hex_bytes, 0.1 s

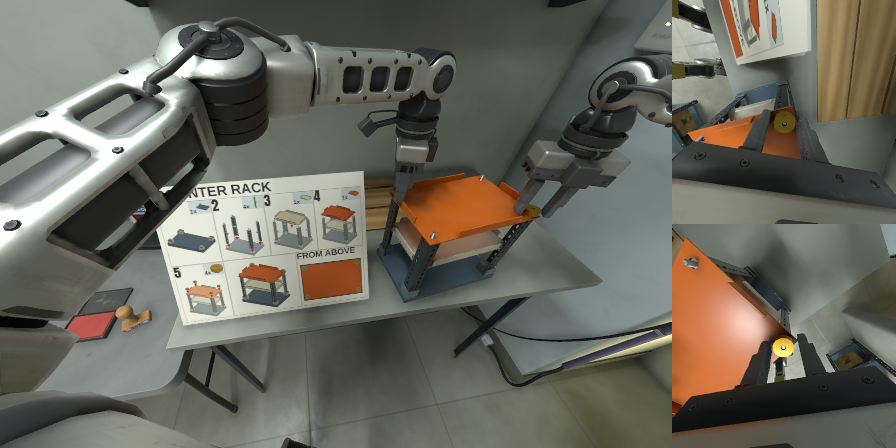R 385 280 335, 0 100 0, 96 0 -27, 37. L 136 280 397, 0 100 0, 21 0 98, 37. Base. Camera 508, 0 69 72, 100 0 0

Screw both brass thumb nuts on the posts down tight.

8008008007FE800973CBD8008008007FF80098FCBD800800800
